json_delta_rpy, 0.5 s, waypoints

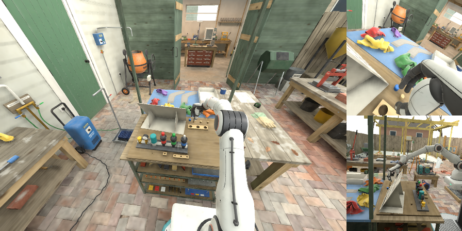R 867 65 118, -3 17 -98, 98 20 1, 35, tips 21 38 177, 34 95 178, 9 95 178, -14 57 94, -30 55 84. Base. Head 6 40. Camera 28 166 822, 76 9 -64, 11 -99 0

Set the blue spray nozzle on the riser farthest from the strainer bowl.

{"arm": {"position": {"x": 61.8, "y": 28.1, "z": -40.6}, "rotation": {"roll": 1.6, "pitch": -1.3, "yaw": 4.3}, "thumb": {"thumb_x": 0.1, "thumb_y": -0.2, "thumb_z": 0.0}, "index": {"index_x": 0.0, "index_y": -0.8, "index_z": 0.0}, "little": {"little_x": 0.3, "little_y": 0.1, "little_z": 0.2}}, "base": {"forward": 0.1, "left": 0.2, "turn_left": 0.0}}
